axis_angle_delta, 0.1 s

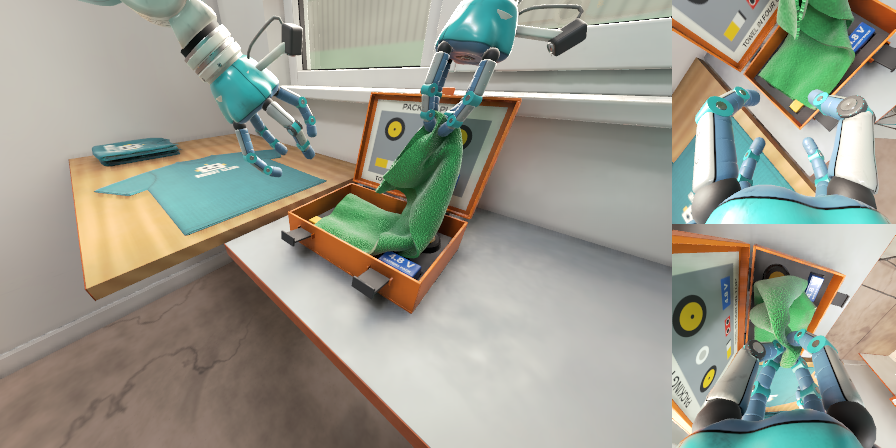R 503 -142 213, -6 23 -97, -29 93 24, 0, tips 0 -4 122, 13 0 125, 0 10 123, -7 0 125. L 524 68 172, 25 -52 -82, -77 -61 15, 71, tips 0 42 123, 42 0 123, 0 -42 123, -42 0 123. Base. Head 0 33. Camera 167 0 265, 84 0 -55, 0 -100 0

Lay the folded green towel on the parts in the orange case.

right position: 0.0 0.0 0.0; rotation: -0.10 0.16 -0.98 0.1; thumb: 0.0 2.5 -2.1; index: -4.1 0.0 -3.6; middle: 0.0 -3.8 -3.4; ring: 3.7 0.0 -3.7
left position: -0.8 -2.0 0.3; rotation: -0.07 -0.64 -0.77 24.7; gripper: 7.2; thumb: 0.0 0.0 0.0; index: 0.0 0.0 0.0; middle: 0.0 0.0 0.0; ring: 0.0 0.0 0.0
base: 0.0 0.0 0.0
head: 0.1 0.0
